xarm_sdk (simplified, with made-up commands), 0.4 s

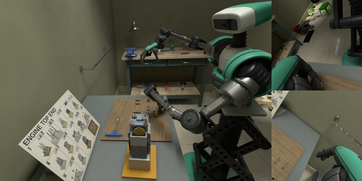R 508 -245 321, 0 1 -100, 98 17 1, 96, tips 15 -13 123, 23 104 125, 6 106 125, -10 40 66, -22 39 59. L 391 -22 29, 0 0 -100, 62 78 0, 1, tips 15 -35 124, 16 -59 125, 7 -44 67, -10 -40 59, -21 -40 54. Base. Camera 355 891 646, 21 -87 -44, -98 -21 -4
right.set_servo_cartesian([507.6, -245.2, 320.6, 179.7, -0.7, 100.0])
right.set_gripper_position(850)
right.move_thumb(15.0, -12.6, 122.9)
right.move_index(23.4, 104.4, 124.7)
right.move_middle(5.9, 106.2, 125.1)
right.move_ring(-9.6, 40.1, 66.0)
right.move_little(-21.6, 39.4, 59.3)
left.set_servo_cartesian([390.8, -22.0, 29.0, -180.0, -0.3, 141.5])
left.set_gripper_position(11)
left.move_thumb(15.1, -35.4, 124.4)
left.move_index(15.7, -58.9, 125.4)
left.move_middle(6.6, -44.3, 66.7)
left.move_ring(-10.0, -40.5, 58.8)
left.move_little(-21.3, -39.9, 53.7)
base.move(0.0, 0.0, 0.0)

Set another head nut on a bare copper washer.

right.set_servo_cartesian([507.5, -245.0, 320.7, 179.7, -0.7, 100.0])
right.move_thumb(15.1, -12.2, 123.1)
right.move_index(23.5, 105.8, 124.6)
right.move_ring(-9.6, 40.2, 66.0)
right.move_little(-20.8, 39.2, 58.6)
left.set_servo_cartesian([391.8, -22.2, 58.4, -180.0, -0.3, 141.6])
left.set_gripper_position(0)
left.move_thumb(15.9, -42.6, 122.4)
left.move_index(16.5, -52.5, 122.9)
left.move_middle(6.5, -44.2, 65.1)
left.move_ring(-10.6, -42.0, 57.3)
left.move_little(-21.0, -40.5, 52.7)
base.move(-0.1, -0.1, 0.0)
